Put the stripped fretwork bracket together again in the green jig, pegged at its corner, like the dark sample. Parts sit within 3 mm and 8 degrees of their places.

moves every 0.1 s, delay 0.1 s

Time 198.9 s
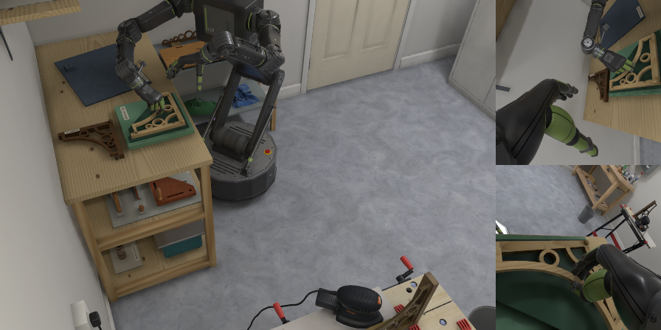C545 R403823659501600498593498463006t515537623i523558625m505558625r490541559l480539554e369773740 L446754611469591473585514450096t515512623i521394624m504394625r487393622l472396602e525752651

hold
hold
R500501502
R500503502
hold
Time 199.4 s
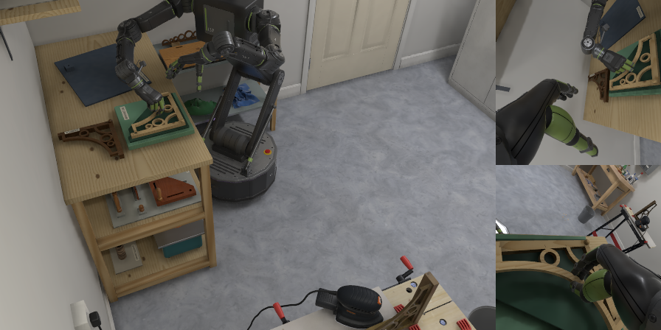C545 R402824660501600498593498463006t515537623i523558625m505558625r490541559l480539554e369773741 L446754611469591473585514449096t515512623i521394624m504394625r487393622l472396602e525752651

R501501501
R501501501
R500501501
R500501501
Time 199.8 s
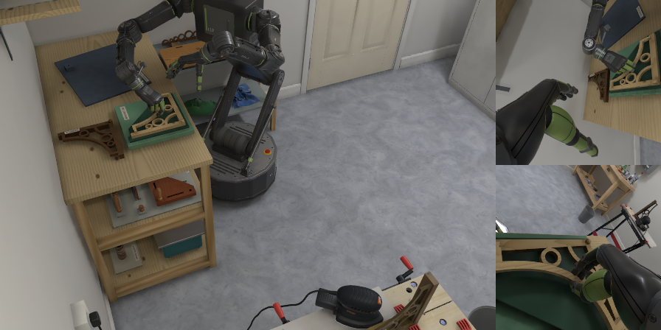C545 R402825660501600498593498463006t515537623i523558625m505558625r490541559l480539554e369774741 L446754611469591473585514449096t515512623i521394624m504394625r487393622l472396602e525752651

R500501501
hold
hold
hold
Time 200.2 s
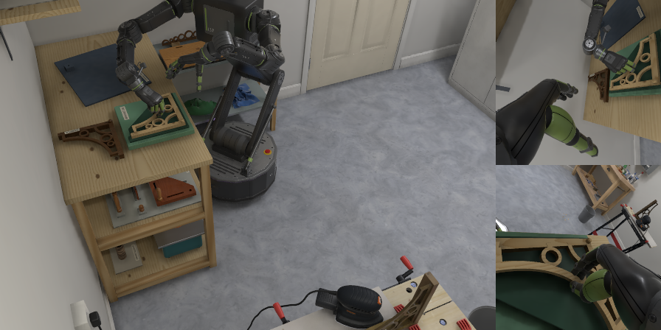C545 R402826660501600498593498463006t515537623i523559625m505558625r490541559l480539554e370774741 L446754611469591473585514449096t515512623i521394624m504394625r487393622l472396602e525752651

R500499502501501500500
hold
R500499502501500500500
R500499501
hold
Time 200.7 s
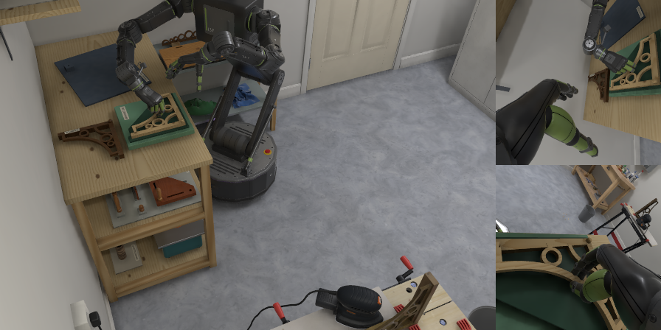C545 R402826660501600499593499462006t515537623i523558625m505558625r490541559l480539554e370774740 L446754611469591473585514449096t515512623i521394624m504394625r487393622l472396602e525752651

R500500500
R501500501
hold
hold
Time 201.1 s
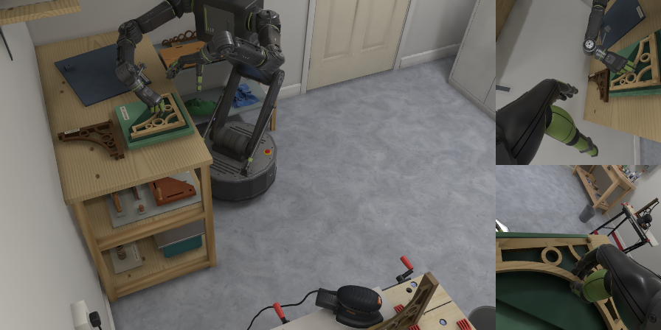C545 R402826660501600499593499462006t515537623i523558625m505558625r490541559l480539554e370774740 L446754611469591473585514449096t515512623i521394624m504394625r487393622l472396602e525752651

hold
R500500502
hold
R500499501
hold
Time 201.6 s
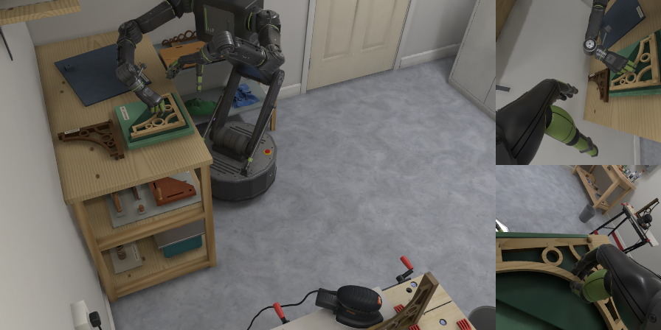C545 R402826660501600499593499462006t515537623i523558625m505558625r490541559l480539554e370774740 L446754611469591473585514449096t515512623i521394624m504394625r487393622l472396602e525752651

R500499501
R500502502499500499500
R499505502
hold
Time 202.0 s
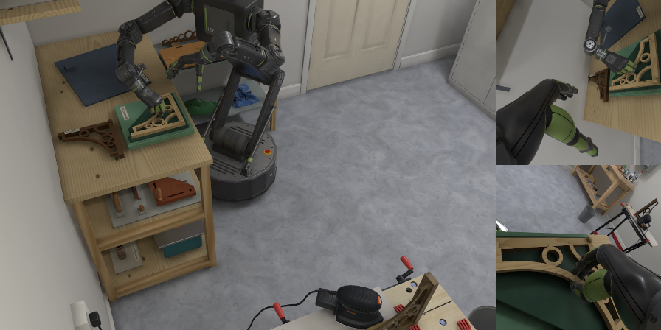C545 R402827660502600499593498462006t515537623i523558625m505558625r490541559l480539554e370775740 L446754611469591473585514449096t515512623i521394624m504394625r487393622l472396602e525752651

R500500501
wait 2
Rt501509497i499495498m500495498l500499500
Rt501500500i500499500m500499500l500500501
Rt500498500i500502500m500502500l500501500
Rt500497500i500503500m500503500l500501500
Ri500503500
